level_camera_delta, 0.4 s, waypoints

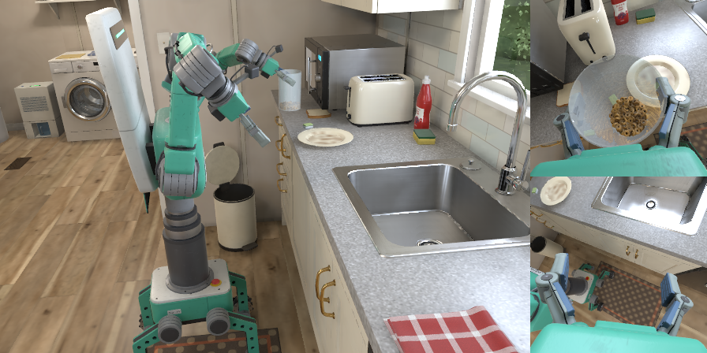R -35 328 1005, 50 73 46, 33 33 -88, 116. L 94 395 1787, 82 57 1, 1 1 -100, 97. Base. Camera 1525, -2 42 91, 100 4 0

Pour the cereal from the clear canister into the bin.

R498496508499500500500 L498501508499500500490 B488584536
